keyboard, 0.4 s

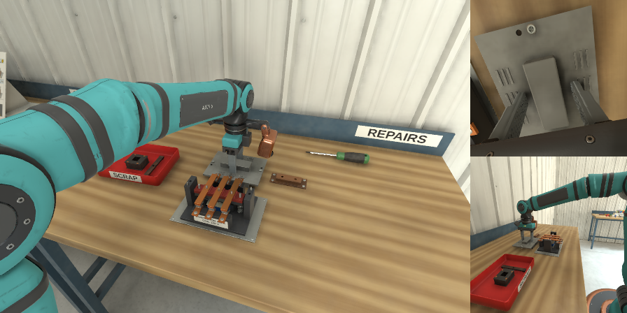R -4 480 625, 0 100 0, 31 0 95, 59. Base. Camera 515, -1 59 81, 100 2 0

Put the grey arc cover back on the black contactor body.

> f1 x34
